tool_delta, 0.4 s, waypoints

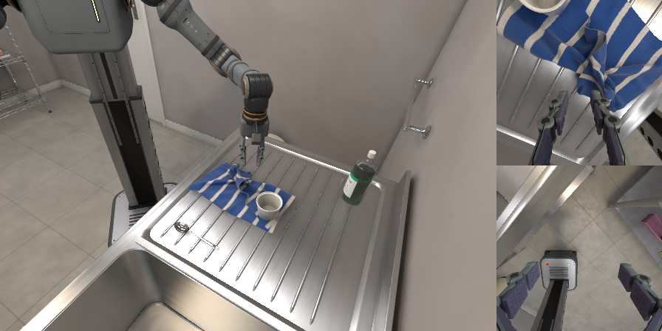R -540 400 278, 0 100 0, -96 0 -28, 106. L 36 525 618, -1 100 -5, -100 -1 -6, 33. Camera 601, 3 67 75, 100 -5 0

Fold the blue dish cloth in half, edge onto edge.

R500500500500500500500 L498498512496500516500
